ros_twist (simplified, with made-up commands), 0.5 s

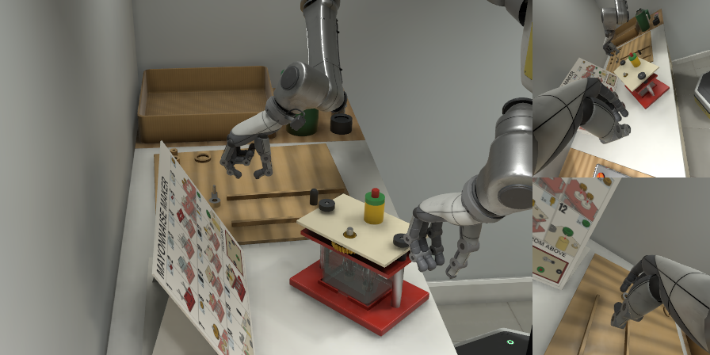R 726 -212 120, 0 -1 -100, 88 -47 1, 12, tips 16 31 122, 18 71 124, 7 47 80, -11 43 72. L 654 359 248, 0 0 -100, -22 98 0, 14, tips 16 -35 134, 25 -66 135, 6 -66 135, -11 -66 131. Base. Camera 1283 1121 925, -36 -80 -49, -91 41 0

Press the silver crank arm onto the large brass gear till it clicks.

right_twist: {linear: {x: 0.069, y: -0.161, z: -0.098}, angular: {x: 0.00, y: 0.00, z: -0.49}}
right_gripper: {position: 0.012}
right_thumb: {thumb_x: 0.000, thumb_y: 0.000, thumb_z: 0.000}
right_index: {index_x: 0.000, index_y: 0.000, index_z: 0.000}
right_middle: {middle_x: 0.000, middle_y: 0.000, middle_z: 0.000}
right_ring: {ring_x: 0.000, ring_y: 0.000, ring_z: 0.000}
left_twist: {linear: {x: 0.000, y: -0.001, z: 0.000}, angular: {x: 0.00, y: 0.00, z: 0.00}}
left_gripper: {position: 0.014}
left_thumb: {thumb_x: 0.000, thumb_y: 0.000, thumb_z: 0.000}
left_index: {index_x: 0.000, index_y: 0.000, index_z: 0.000}
left_middle: {middle_x: 0.000, middle_y: 0.000, middle_z: 0.000}
left_ring: {ring_x: 0.000, ring_y: 0.000, ring_z: 0.000}
cmd_vel: {linear: {x: 0.000, y: 0.000}, angular: {z: 0.000}}
